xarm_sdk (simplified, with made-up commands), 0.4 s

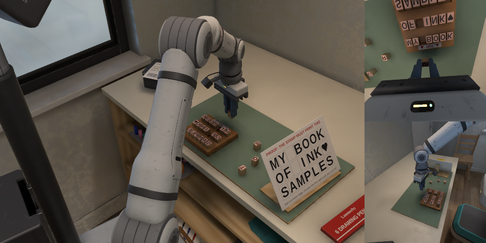R 537 366 81, 0 0 -100, -8 100 0, 18. Camera -80 -481 876, 36 70 -62, 86 -51 -8
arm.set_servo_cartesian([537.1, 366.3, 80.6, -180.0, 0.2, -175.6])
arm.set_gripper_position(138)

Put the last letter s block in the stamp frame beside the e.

arm.set_servo_cartesian([464.0, 395.2, 81.1, -180.2, 0.0, -220.6])
arm.set_gripper_position(0)
